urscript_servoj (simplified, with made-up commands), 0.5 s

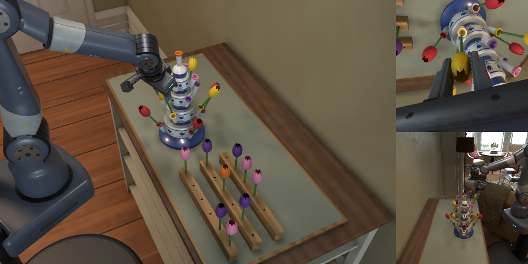R joints 31 11 102 23 54 -43, 430 -141 301, 37 15 -92, -3 99 15, 25. Torso joints 549. Base. Camera -223 -837 1075, 54 47 -70, 65 -76 0
servoj([0.5446, 0.1927, 1.7883, 0.4038, 0.9442, -0.7449])
rq_move(198)
set_torso([0.549])
set_base([0.000, 0.000, 0.0000])

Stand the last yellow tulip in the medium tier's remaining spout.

servoj([0.5327, 0.2146, 1.8180, 0.4337, 0.8900, -0.7620])
rq_move(203)
set_base([0.000, 0.000, 0.0001])
